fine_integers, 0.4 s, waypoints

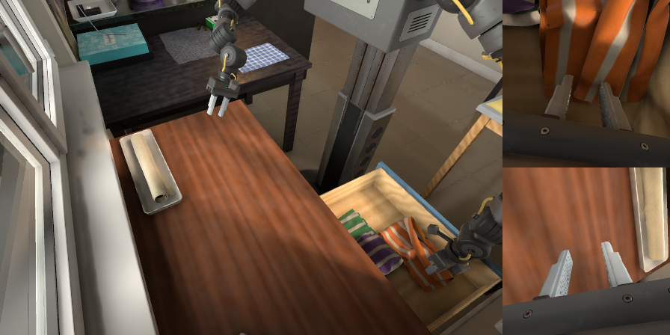R 475 -202 941, 51 15 -85, 86 -3 51, 39. L 107 604 704, 0 -1 -100, -98 22 0, 34. Camera 783 602 1606, -32 -57 -76, -86 51 -1
47533,-20217,94109,19670,19814,7020,3950,10653,60416,70414,19542,-24478,125,3442

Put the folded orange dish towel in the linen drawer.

47537,-20197,94105,19672,19814,7022,3950,10760,60373,67915,19624,-24551,30,3442
